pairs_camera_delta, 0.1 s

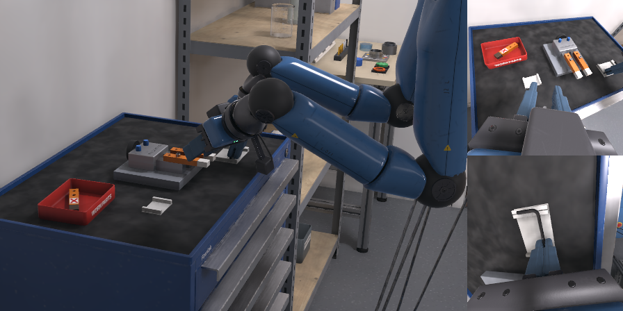R 3 -8 1767, -28 87 41, 91 38 -18, 4. L -65 -10 1436, -56 36 74, 72 -22 65, 30. Base. Camera 639, 4 -93 -35

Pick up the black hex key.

R: position x=-1 y=-11 z=-5 rotation rx=-0.4 ry=+0.2 rz=+0.2 grip=-4 | L: position x=+0 y=+0 z=+0 | base forward=+0 left=+0 turn_left=+0.0
